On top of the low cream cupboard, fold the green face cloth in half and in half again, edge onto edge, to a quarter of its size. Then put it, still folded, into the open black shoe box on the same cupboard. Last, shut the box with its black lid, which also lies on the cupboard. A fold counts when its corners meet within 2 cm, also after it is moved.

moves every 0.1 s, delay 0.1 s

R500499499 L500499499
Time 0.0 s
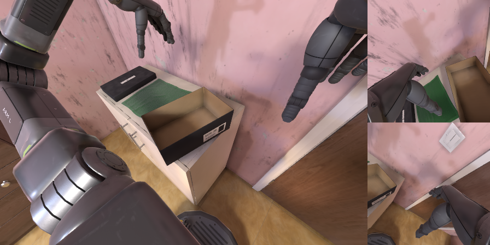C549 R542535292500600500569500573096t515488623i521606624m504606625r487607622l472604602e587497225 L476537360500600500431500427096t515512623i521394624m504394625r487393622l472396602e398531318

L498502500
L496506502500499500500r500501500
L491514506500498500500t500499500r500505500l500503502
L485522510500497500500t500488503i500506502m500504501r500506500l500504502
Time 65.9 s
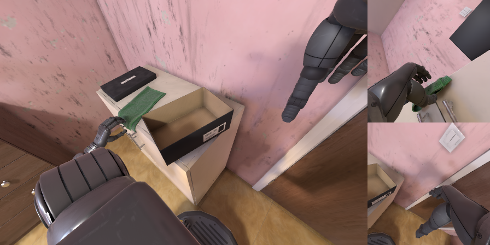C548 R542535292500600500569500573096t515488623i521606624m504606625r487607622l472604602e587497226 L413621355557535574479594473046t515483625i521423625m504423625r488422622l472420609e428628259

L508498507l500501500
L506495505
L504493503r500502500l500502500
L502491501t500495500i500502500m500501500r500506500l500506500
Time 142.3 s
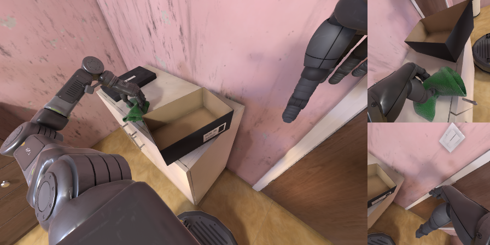C549 R542535292500600500569500573096t515488623i521606624m504606625r487607622l472604602e587497225 L433602369500600500400500501015t516466623i521436626m504436626r487440622l473442609e386569301

hold
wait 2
L500499498
hold
hold
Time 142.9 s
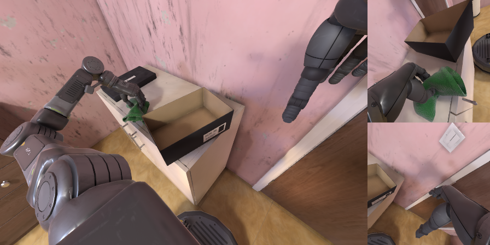C549 R542535292500600500569500573096t515488623i521606624m504606625r487607622l472604602e587497225 L432603369500600500400500501015t516466623i521436626m504436626r487441623l473442609e386570301

hold
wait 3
L501494500
L501488500
L501479499
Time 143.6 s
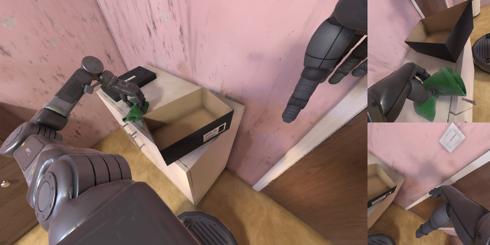C549 R542535292500600500569500573096t515488623i521606624m504606625r487607622l472604602e588497225 L432601369500600500400500501015t516466623i521436626m504436626r487441623l473442609e386569301

L501472499
L501464499
L501460499
L505459498500499500500
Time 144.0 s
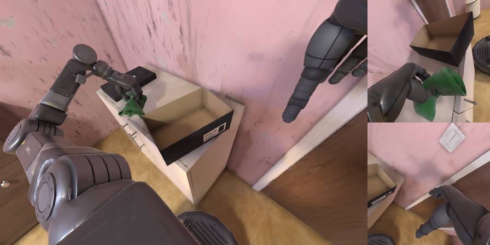C549 R542535292500600500569500573096t515488623i521606624m504606625r487607622l472604602e588497225 L433588369500600501400500501015t516466623i521436626m504436626r487441623l473442609e387567304

L510462495500498500500
L518466492500496500500e502490507
L524470488499493500500
L531473485499491500500i499521492
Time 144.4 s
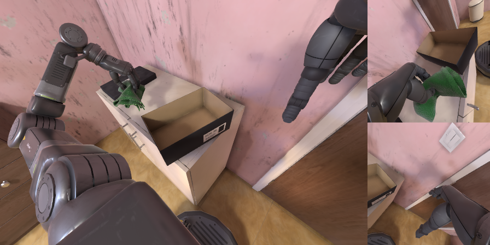C549 R542535292500600500569500573096t515488623i521606624m504606625r487607622l472604602e587497225 L439574366500600500400500495015t516466623i521436626m504436626r487441623l473442609e388564307

L535474483500491500500
L537478483500490500500
L539480483500490500500t504467485r501507497
L540486485500490500500
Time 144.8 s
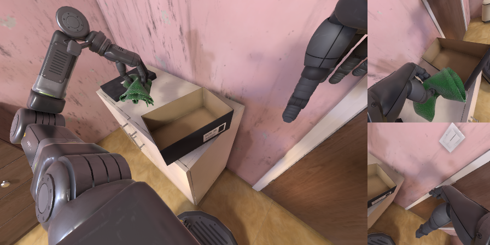C549 R542535292500600500569500573096t515488623i521606624m504606625r487607622l472604602e587497225 L453565359500600500402500482015t515466623i522437626m505436626r487441622l473442609e390562310

L541491486500490500500
L543498486500490499500i498521492
L544502487500490499500l500501500
L545505487500490500500
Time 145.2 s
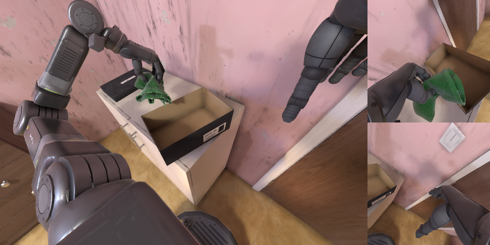C549 R542535292500600500569500573096t515488623i521606624m504606625r487607622l472604602e587497225 L470564354500600500405500469015t514466624i521437626m504436625r487442622l473442609e393559315

L546505488500490500500
L545505487500491499500
L544504487500491499500
L539504489500491500500
